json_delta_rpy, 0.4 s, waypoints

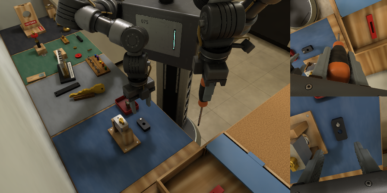R 430 66 1034, 3 5 -100, -87 50 -1, 56. L 469 303 1251, 0 0 -100, 89 46 0, 29. Base. Camera 921 370 1689, -60 -35 -72, -46 89 -4

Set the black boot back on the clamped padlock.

{"right": {"position": {"x": -3.8, "y": 1.0, "z": -116.1}, "rotation": {"roll": -2.6, "pitch": 1.8, "yaw": 2.7}}, "left": {"position": {"x": 1.0, "y": -0.6, "z": -0.1}, "grip": 0.00}, "base": {"forward": -0.1, "left": 0.0, "turn_left": 0.0}}
